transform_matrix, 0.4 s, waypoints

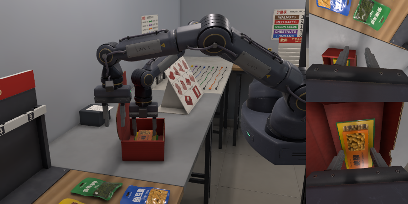R 575 3 67, 0 0 -100, -100 -2 0, 66. L 648 220 192, 0 0 -100, 100 2 0, 40. Base. Camera 455 1141 545, 7 -95 -29, -100 -7 -2
right matrix: 0.017 -1.000 -0.005 0.575 -1.000 -0.017 -0.001 0.003 0.001 0.005 -1.000 0.067; gripper: 0.066
left matrix: -0.018 1.000 -0.005 0.648 1.000 0.018 -0.001 0.220 -0.001 -0.005 -1.000 0.192; gripper: 0.040
base: 0.000 0.000 0.000

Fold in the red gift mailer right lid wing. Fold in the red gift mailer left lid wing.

right matrix: 0.019 -1.000 -0.001 0.575 -0.994 -0.019 0.107 -0.064 -0.107 -0.001 -0.994 0.146; gripper: 0.040
left matrix: -0.018 1.000 -0.004 0.648 1.000 0.018 -0.001 0.220 -0.001 -0.004 -1.000 0.192
